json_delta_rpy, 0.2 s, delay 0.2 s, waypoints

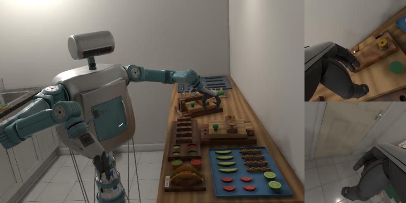R 563 -375 275, 3 16 -99, 97 -25 -1, 29, tips 15 17 124, 15 77 125, 6 43 74. L 433 480 176, 0 2 -100, -70 -71 -1, 42, tips 15 -19 124, 24 -75 125, 6 -75 125. Base. Camera 1217 -787 734, -67 68 -31, 73 67 -11

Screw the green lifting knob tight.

{"right": {"position": {"x": -0.9, "y": 0.4, "z": 0.7}, "rotation": {"roll": -0.3, "pitch": 0.0, "yaw": 0.0}, "grip": 0.29, "thumb": {"thumb_x": 0.1, "thumb_y": 0.4, "thumb_z": 0.0}, "middle": {"middle_x": 0.0, "middle_y": 0.0, "middle_z": 0.1}}, "left": {"position": {"x": 15.5, "y": -14.7, "z": -14.0}, "rotation": {"roll": -0.5, "pitch": 0.0, "yaw": 5.0}, "grip": 0.47, "thumb": {"thumb_x": 0.0, "thumb_y": 2.0, "thumb_z": 0.0}, "index": {"index_x": 0.0, "index_y": -0.1, "index_z": 0.0}, "middle": {"middle_x": 1.0, "middle_y": -2.0, "middle_z": 0.0}}, "base": {"forward": -0.1, "left": 0.0, "turn_left": 0.0}}
